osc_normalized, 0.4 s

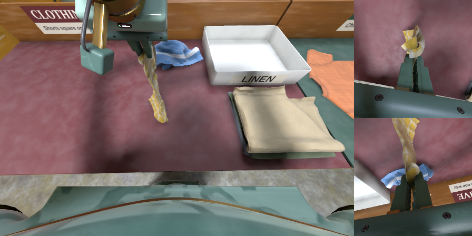R 453 73 242, 48 3 -88, -1 100 3, 9. L 512 77 237, 0 4 -100, 0 -100 -4, 4. Base. Head 0 62. Camera 199 0 405, 47 0 -88, 0 -100 0

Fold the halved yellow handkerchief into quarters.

[-0.001, -0.192, -0.184, 0.017, -0.004, -0.012, 0.91, 0.005, -0.195, -0.183, 0.021, -0.010, 0.002, 1.00, 0.000, 0.000, 0.000, 0.000, 0.000]
